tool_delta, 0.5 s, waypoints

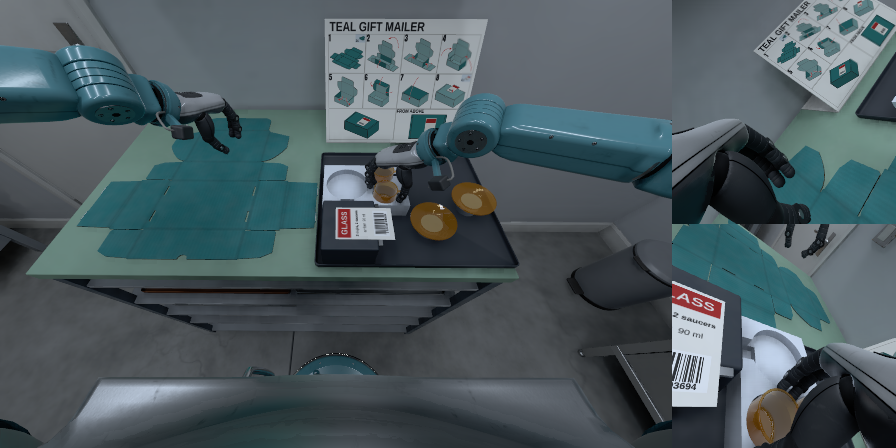R 115 390 358, 0 100 0, -78 0 62, 61, tips 15 8 125, 21 84 126, 4 84 126. L -238 313 435, 7 98 19, -33 21 -92, 30, tips 15 -24 124, 21 -69 126, 4 -69 126. Base. Head 0 56. Camera 450, 0 83 56, 100 0 0

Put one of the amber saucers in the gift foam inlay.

R501499485500500500501t500501500i500502500m500502500 L500498485t500500500i500500500m500500500 E501499
